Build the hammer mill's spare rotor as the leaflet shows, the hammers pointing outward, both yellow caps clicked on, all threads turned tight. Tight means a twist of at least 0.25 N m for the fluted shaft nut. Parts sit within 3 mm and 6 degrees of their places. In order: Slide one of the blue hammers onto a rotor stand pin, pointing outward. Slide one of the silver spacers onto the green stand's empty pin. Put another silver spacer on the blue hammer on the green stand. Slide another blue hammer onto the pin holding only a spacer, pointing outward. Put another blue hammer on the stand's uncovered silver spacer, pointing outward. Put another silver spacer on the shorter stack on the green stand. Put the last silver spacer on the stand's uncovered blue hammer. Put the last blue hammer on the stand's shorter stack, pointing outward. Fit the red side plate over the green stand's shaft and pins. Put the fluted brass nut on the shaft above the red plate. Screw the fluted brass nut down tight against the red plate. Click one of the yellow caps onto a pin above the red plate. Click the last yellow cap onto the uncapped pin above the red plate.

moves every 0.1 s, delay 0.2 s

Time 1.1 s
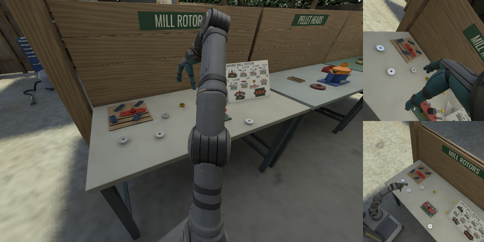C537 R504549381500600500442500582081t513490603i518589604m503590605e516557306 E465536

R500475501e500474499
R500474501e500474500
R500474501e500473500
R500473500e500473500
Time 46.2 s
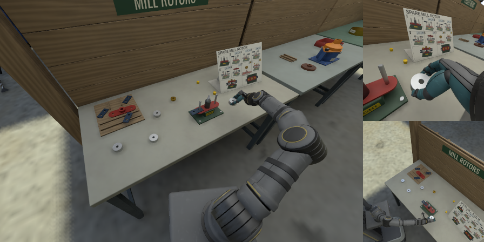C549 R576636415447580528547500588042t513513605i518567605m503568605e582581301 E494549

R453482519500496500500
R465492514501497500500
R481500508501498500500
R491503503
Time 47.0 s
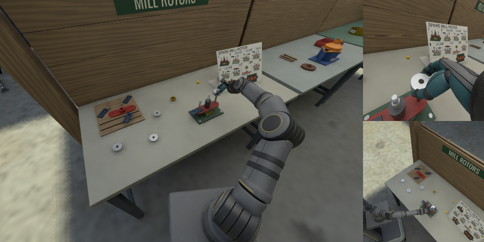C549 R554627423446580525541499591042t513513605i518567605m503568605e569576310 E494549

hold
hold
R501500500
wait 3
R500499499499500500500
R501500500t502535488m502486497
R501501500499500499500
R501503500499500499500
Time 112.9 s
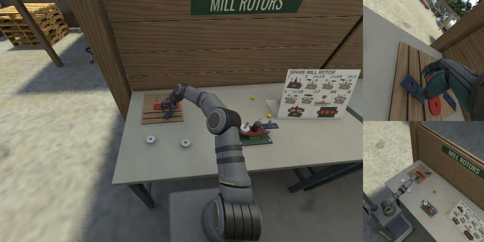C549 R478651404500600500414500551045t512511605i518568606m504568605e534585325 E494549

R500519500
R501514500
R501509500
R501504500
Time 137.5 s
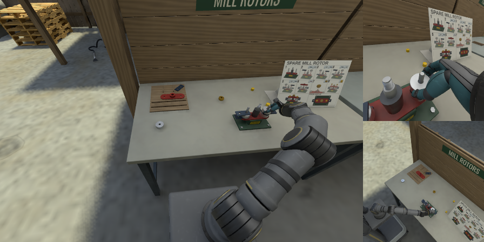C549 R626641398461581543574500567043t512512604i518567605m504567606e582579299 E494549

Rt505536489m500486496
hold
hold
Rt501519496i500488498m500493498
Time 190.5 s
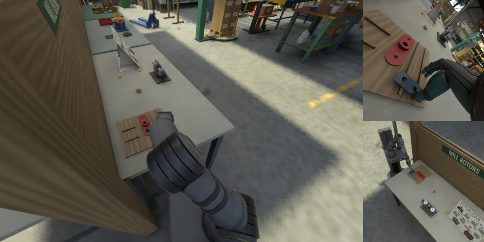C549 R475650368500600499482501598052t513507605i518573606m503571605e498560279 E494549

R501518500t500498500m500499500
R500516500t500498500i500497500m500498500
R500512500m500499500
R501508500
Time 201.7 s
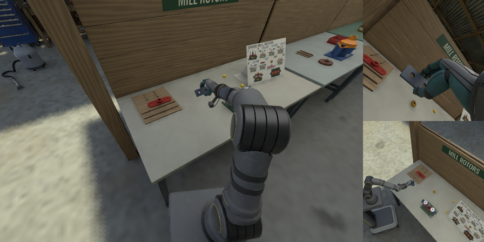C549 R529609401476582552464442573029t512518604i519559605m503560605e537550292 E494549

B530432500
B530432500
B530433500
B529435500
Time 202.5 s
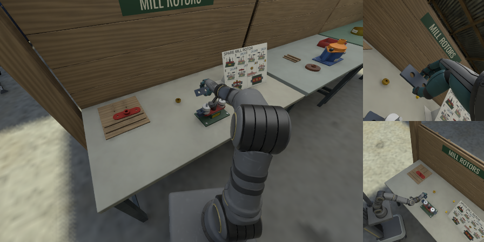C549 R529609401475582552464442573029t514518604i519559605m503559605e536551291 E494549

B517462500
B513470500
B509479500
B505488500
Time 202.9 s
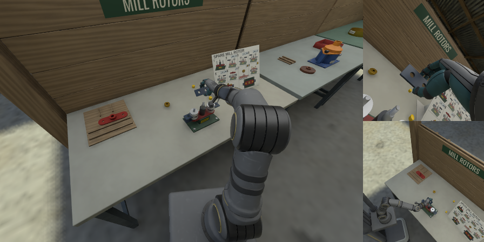C549 R529609401475582552464442573029t514518604i519559605m503559605e536551291 E494549

hold
hold
hold
hold
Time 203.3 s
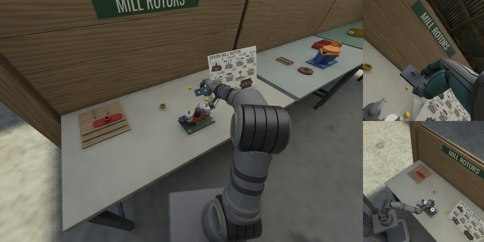C549 R529609401475582552464442573029t514518604i519559605m503559605e536551291 E494549

hold
R502502501497500499500
R505505503494499497500
R511512507488498494500
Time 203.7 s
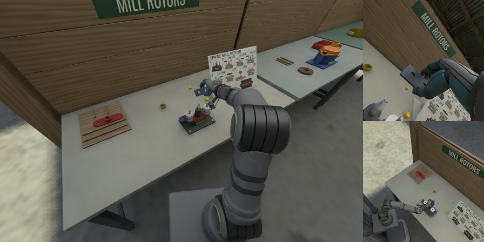C549 R529609401475582552464442573029t514518604i519559605m503559605e536551291 E494549

R516518510482497491500
R521524513476497488500
R525528514473497486500
R525531514473497485500
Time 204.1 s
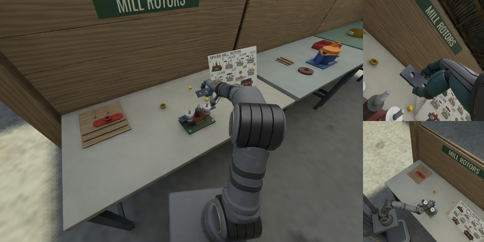C549 R532613403479588542459453578029t514518604i519559605m503559605e536552295 E494549

R523530512475498486500
R517526509481499489500
R511520506488499493500
R506513503494499497500
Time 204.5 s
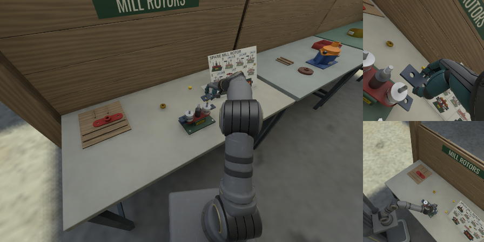C549 R540623406494599512451487586029t514518604i519559606m503559605e535561308 E494549

R503507501
hold
hold
hold
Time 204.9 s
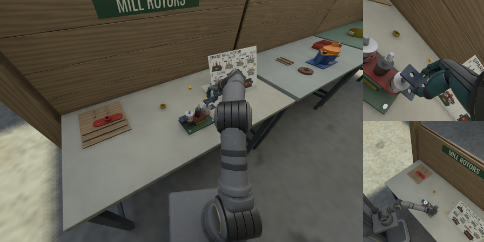C549 R543629408500600500450500586029t514518604i519559606m503559605e534567314 E494549

R500500500
R501501500500500501500
R501502499499499502500
R501504499499499503500
R501505499
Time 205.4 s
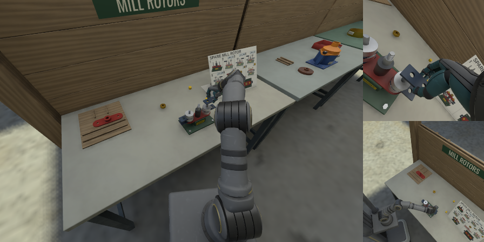C549 R543630408500600501450499586029t514518604i519559606m503559605e535567314 E494549

R501506500
R501506500
R500506500
R500505500
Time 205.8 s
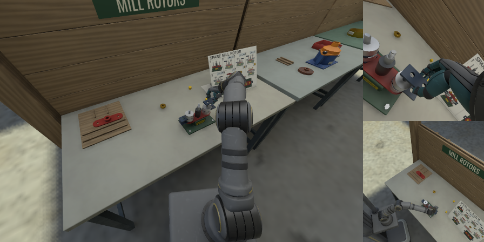C549 R543631407497600500449499586029t514518604i519559606m503559605e536568314 E494549

R500505500
R500504500
hold
hold
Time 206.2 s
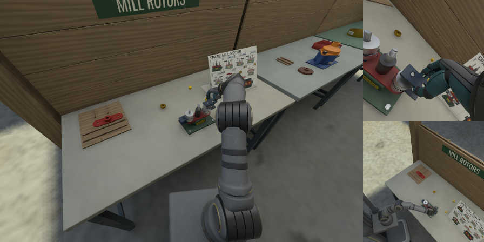C549 R543634408497600500449499586029t514518604i519559606m503559605e536568315 E494549

R501500500
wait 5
R501499499
hold
hold
hold
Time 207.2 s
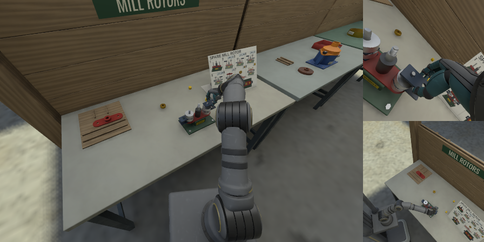C549 R543634408497600500449499586029t514518604i519559606m503559605e536569315 E494549

R501501500
R501503500
R501507500
R500509500
R500509500
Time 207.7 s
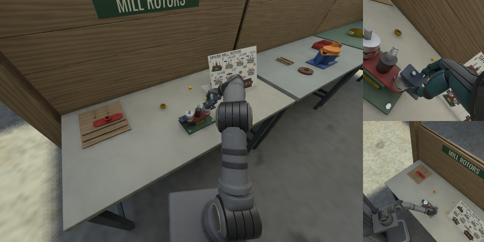C549 R544635407497600500449499586029t514518604i519559606m503559605e536569315 E494549

R500507500
R501504500
hold
R501500500
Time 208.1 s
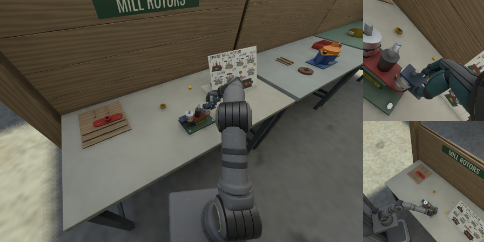C549 R543638407497600500449499586029t515518604i519559606m503559605e536570316 E494549

Rt502532488i498478492m501488495
hold
hold
Rt500517496i499488497m500494498
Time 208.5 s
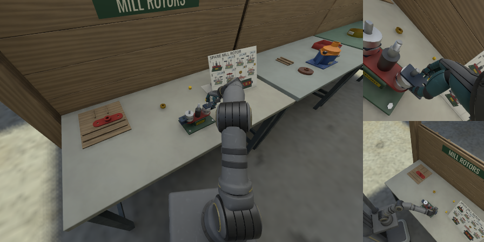C549 R544639407497600500449499586029t515518604i518559606m504559605e536570316 E494549

Rt500501500i501500500m499500500
Rt500499500i501501500m499501500
Rt500499500i501502500m500502500
Rt500499500i500502500m500502500
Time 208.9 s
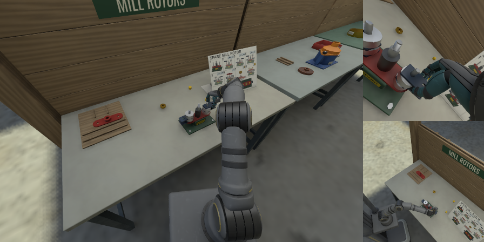C549 R544639407497600500449499586031t515516605i518560606m503560605e536570316 E494549

R500500500t500498500i500502500m500503500
Rt499493499i500506499m500507500
Rt499496500i500505500m500505500
Rt499498500m500503500
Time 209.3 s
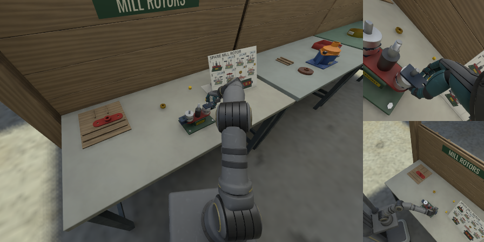C549 R544639407497600500449499586036t515514605i518563606m503563605e536570316 E494549

Rt499501500
Rt499501500i499500500
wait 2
R500496500t500495500i500505500m500506500
R500490500t500494500
R495481501502499501500i500505500
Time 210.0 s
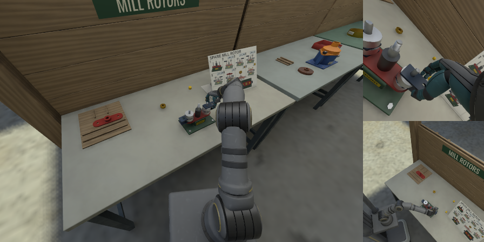C549 R544639407497600500449499586043t513511604i517567606m503567605e536570316 E494549

R488474502504498502500
R472470505508495505500e493489490
R456469506512493508500e491487488
R440473505516491511500
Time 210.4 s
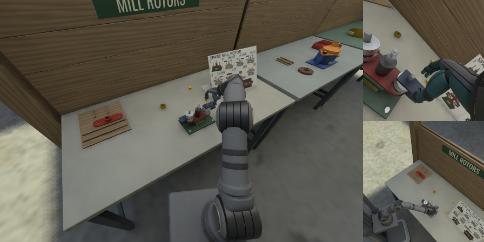C549 R541632408496600503448496585054t513506604i517573606m503573605e536568314 E494549

R431479501518489513500
R425485494519488515500
R425491488519488516500
R429497482518489516500
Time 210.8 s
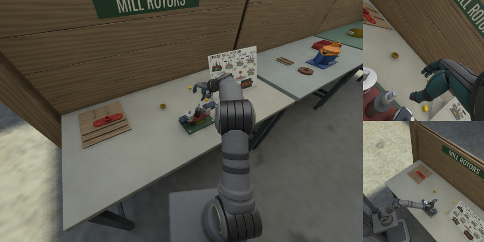C549 R521624410482596519441474576055t513506604i517573606m503573605e533563310 E494549

R436502480516490515500
R452505482513492512500
R468505487509494508500
R484503493
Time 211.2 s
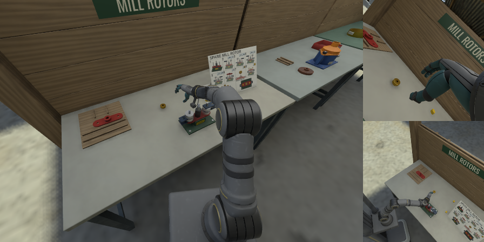C549 R496622405462586535439449560055t513506604i517573606m503573605e533559306 E494549

R493501497
hold
hold
R501500500
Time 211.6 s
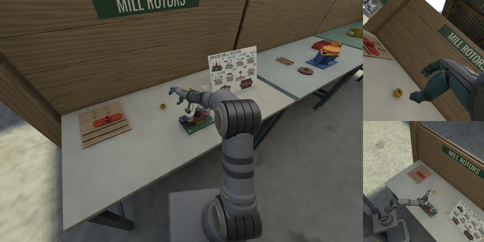C549 R489623402456582538439442555055t513506604i517573606m503573605e532559306 E494549

hold
B498504500
B495511500
B491520500
B488527500
B485535501
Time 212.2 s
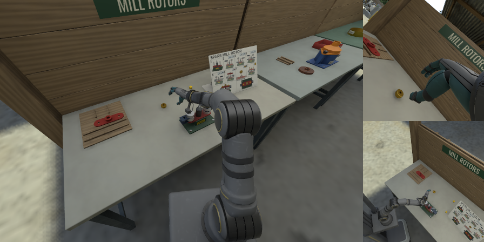C549 R489623402456582538439442555055t513506604i517573606m503573605e533559306 E494549

B481542501
B478549501
B476554500
B474559500
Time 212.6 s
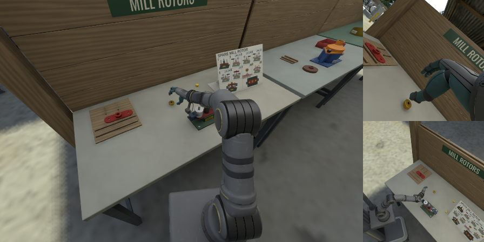C549 R489624402456582538439442555055t513506604i517573606m503573605e534559307 E494549

B472563501
B470566501
B470567501
B470568500
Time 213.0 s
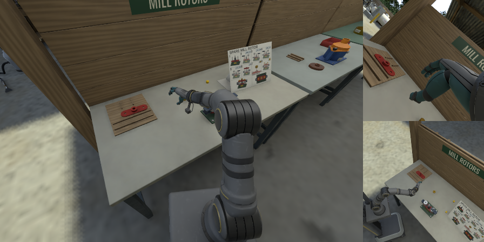C549 R489623402456582538439442555055t513506604i517573606m503573605e536559307 E494549

B470569501
B470568501
B470566501
B472562500
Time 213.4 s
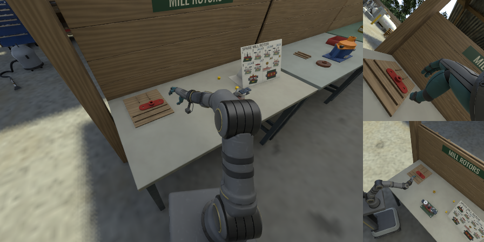C549 R489623402456582538439442555055t513506604i517573606m503573605e536559307 E494549

B474558500
B476553501
B479548501
B482541501
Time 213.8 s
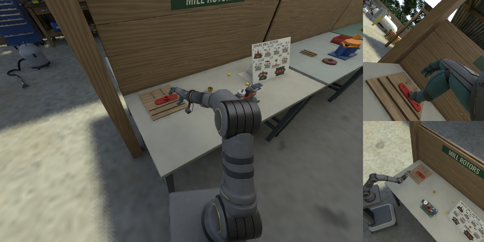C549 R490623402456582538439442555055t513506604i517573606m503573605e535559307 E494549

B485534500
R502500501500500501500 B488526500
B492518500
B495510500
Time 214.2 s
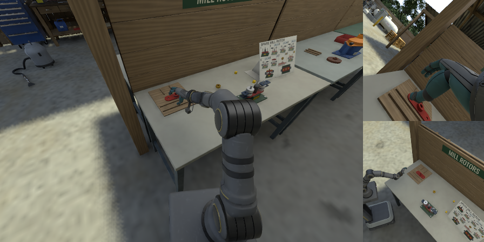C549 R490623402456582538439442555055t513506604i517573606m503573605e534559307 E494549

B498505498
B500507493
B502514484
B502523474
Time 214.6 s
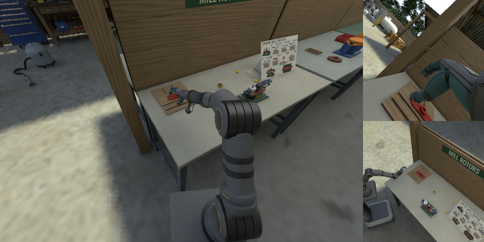C549 R490623402456581538440442555055t513506604i517573606m503573605e533559306 E494549

B502531465
B503538457
B504545450
B505551442
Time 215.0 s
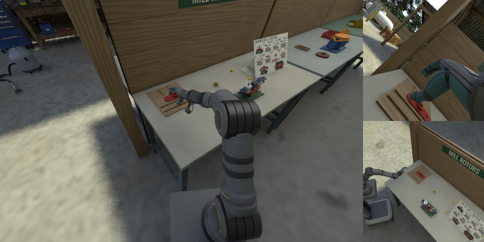C549 R489623402456581538440442555055t513506604i517573606m503573605e533560306 E494549

B506557436
B507562430
B508567425
B509570420
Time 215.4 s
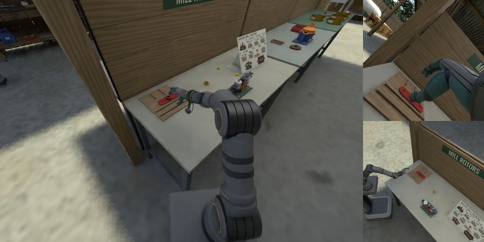C549 R489623402456581538440442555055t513506604i517573606m503573605e534560306 E494549

B509573417
B509575416
B510576415
B510576414
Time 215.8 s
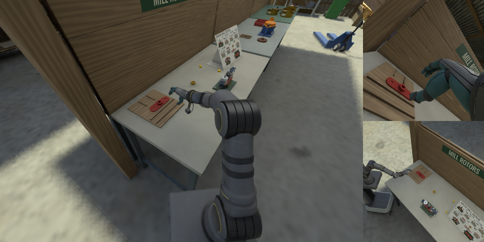C549 R489623402456581538440442555055t513506604i517573606m503573605e535559306 E494549

B510575414
B509574416
B509571420
B508568424
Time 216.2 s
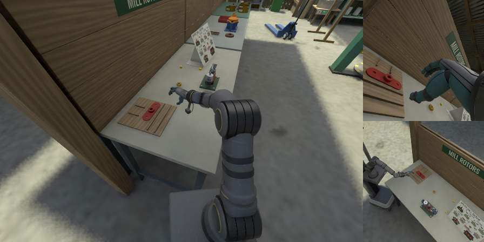C549 R490623402456581538440442555055t513506604i517573606m503573605e535559306 E494549

B507564428
B506559433
B506553439
B505547446
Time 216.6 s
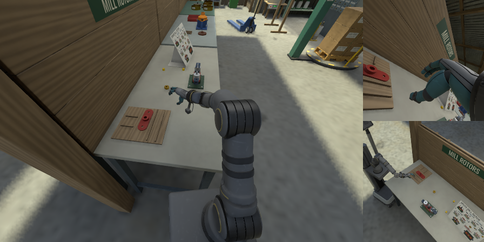C549 R490623402456581538440442555055t513506604i517573606m503573605e535559306 E494549

B504541454
B503533463
B502526471
B501518480
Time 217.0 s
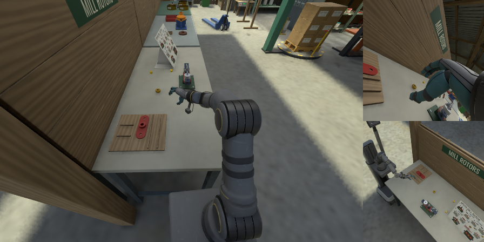C549 R490623402456581538440442555055t513506604i517573606m503573605e534559306 E494549

B500510489
hold
hold
hold
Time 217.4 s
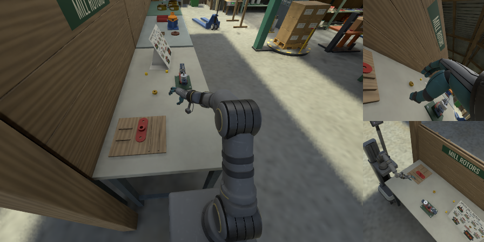C549 R490623402456581538440442555055t513506604i517573606m503573605e533559306 E494549

hold
R495502498499499499500
R489504496497498497500
R476510490495496493500
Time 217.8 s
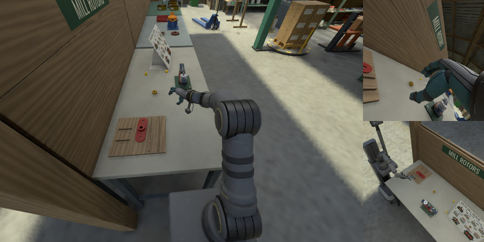C549 R489623402456581538440442555055t513506604i517573606m503573605e533559306 E494549

R464515485492494490500
R451520480490492486500
R443523476488491484500
R439524474488490482500
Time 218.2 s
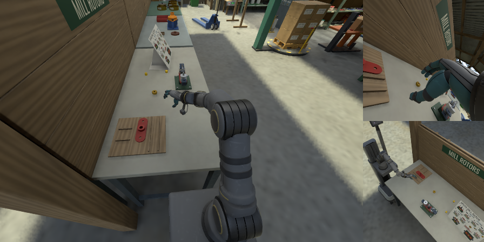C549 R481627398461587530433451555055t513506604i517573606m503573605e530560305 E494549

R437525472488490482500
R438526472489490481500
R439526472489490482500
R447525474491491483500
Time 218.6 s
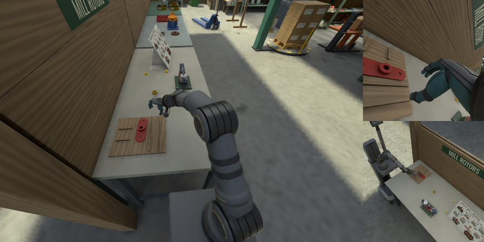C549 R461636389478597514418474551055t513506604i517573606m503573605e520562306 E494549

R456524478492493486500
R470520484495495490500
R482516490497497494500
R492511496
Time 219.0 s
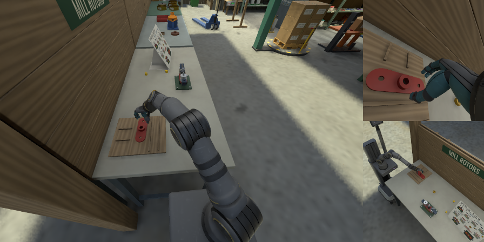C549 R444645380496600502410496544055t513506604i517573606m503573605e506570305 E494549

R498506498
R500502500
R501500500
hold
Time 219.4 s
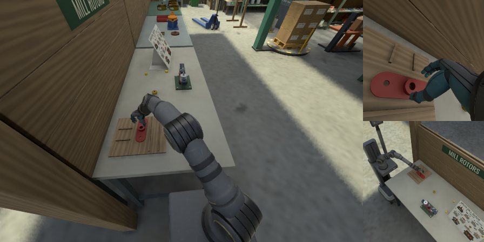C549 R440649378500600500410500543055t513506604i517573606m503573605e501574306 E494549

hold
hold
hold
R502499501
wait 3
R501502500
R501506499
R502513499e496505501
